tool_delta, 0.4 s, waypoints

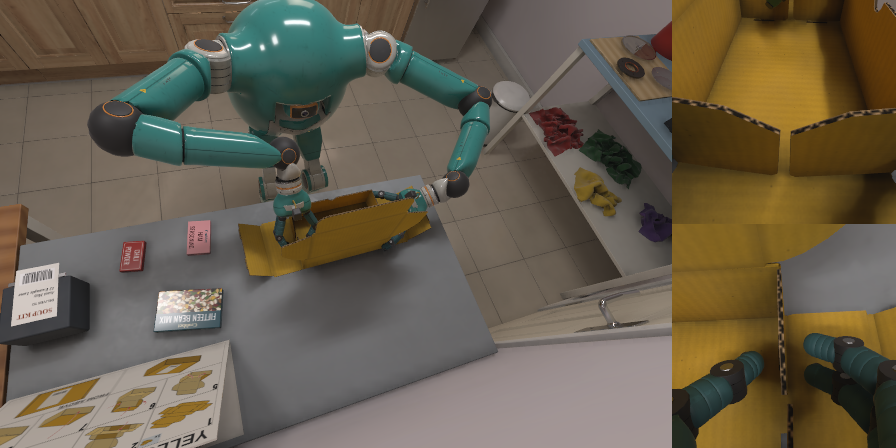R 18 756 280, 21 76 -62, -95 0 -31, 26, tips 0 -22 145, 12 21 146, -12 21 147. L 225 773 367, -82 48 -30, -32 3 95, 126, tips 0 83 140, 12 -82 140, -12 -80 142. Base. Camera 798, 14 90 41, 99 -15 0

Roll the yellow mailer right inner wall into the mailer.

R515509466499500500524t500488500i500512500m500512500 L501500499500500500500t500481507i500514505m500523507 B500500500
